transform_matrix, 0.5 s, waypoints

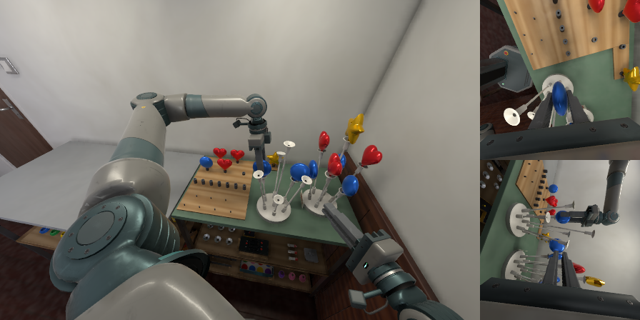R 499 86 240, 52 84 -12, 6 10 99, 9. L 533 368 205, 2 -20 -98, 88 47 -8, 36. Base. Head 46 38. Camera 114 65 650, 54 57 -62, 72 -69 0
right matrix: -0.850 0.065 0.522 0.499 0.526 0.101 0.844 0.086 0.002 0.993 -0.119 0.240; gripper: 0.009
left matrix: -0.481 0.877 0.018 0.533 0.857 0.474 -0.204 0.368 -0.187 -0.083 -0.979 0.205; gripper: 0.036
base: 0.000 0.000 0.000
head: 0.806 0.663

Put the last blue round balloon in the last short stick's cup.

right matrix: -0.850 0.065 0.522 0.500 0.526 0.101 0.844 0.086 0.002 0.993 -0.120 0.240; gripper: 0.010
left matrix: -0.481 0.877 0.018 0.532 0.857 0.474 -0.204 0.368 -0.187 -0.083 -0.979 0.207; gripper: 0.062
head: 0.803 0.663
